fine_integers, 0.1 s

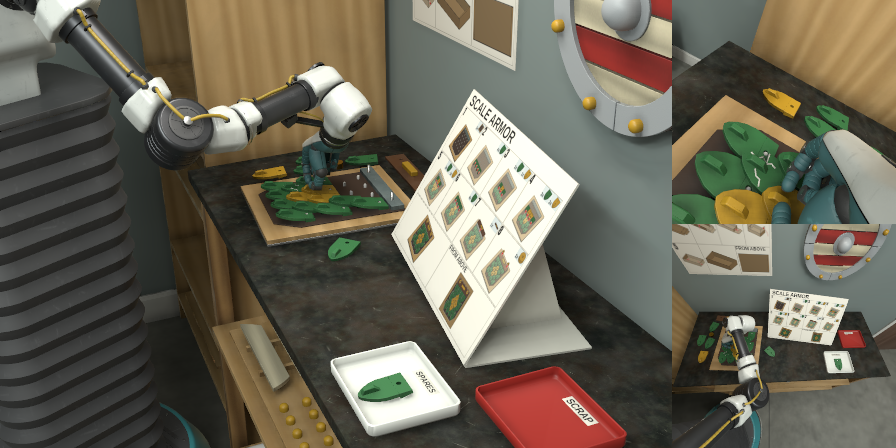R 397 -372 34, -16 8 -98, 48 88 0, 3, tips 18 34 106, 18 60 108, 6 44 74, -10 40 66, -22 39 60. Base. Camera -688 -1567 748, 62 65 -44, 71 -71 -4
39654,-37157,3376,-7384,-28735,-645,305,1772,3391,10609,1846,6024,10784,650,4368,7443,-1025,4036,6574,-2174,3883,5963,0,0,0

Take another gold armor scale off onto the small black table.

39709,-37119,2713,-7386,-28750,-635,281,1767,3398,10608,1843,6017,10776,567,4375,7439,-1037,4034,6526,-2145,3877,5970,-4,-12,1
